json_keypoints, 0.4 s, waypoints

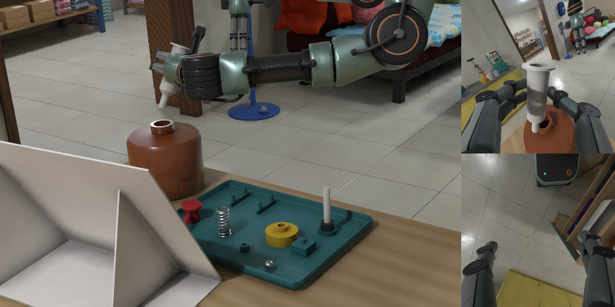R 487 -202 200, 0 0 -100, 0 100 0, 126, tips 0 -75 146, 12 74 147, -12 74 147. L 565 191 269, 41 -89 -18, -85 -30 -43, 27, tips 0 21 145, 12 -23 146, -12 -23 146. Base. Camera 238 1530 645, 16 -91 -38, -99 -14 -7
{"right": {"points": [486.9, -202.1, 319.6, 486.6, -275.3, 199.7, 486.6, -129.2, 199.5], "thumb": [0.0, -74.9, 145.6], "index": [11.5, 73.6, 146.7], "middle": [-11.5, 73.6, 146.7]}, "left": {"points": [515.7, 298.6, 290.0, 545.1, 184.1, 258.6, 585.0, 198.4, 279.1], "thumb": [0.0, 21.2, 145.0], "index": [11.5, -23.0, 146.4], "middle": [-11.5, -23.0, 146.4]}, "base": [0.0, 0.0, 0.000]}

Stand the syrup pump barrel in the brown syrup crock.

{"right": {"points": [486.9, -202.4, 319.5, 486.7, -275.5, 199.5, 486.7, -129.4, 199.5]}, "left": {"points": [524.8, 276.4, 260.9, 584.8, 171.3, 256.6, 610.4, 190.8, 259.6], "thumb": [0.0, 2.1, 137.4], "index": [11.5, -8.9, 141.8], "middle": [-11.5, -9.0, 141.9]}}
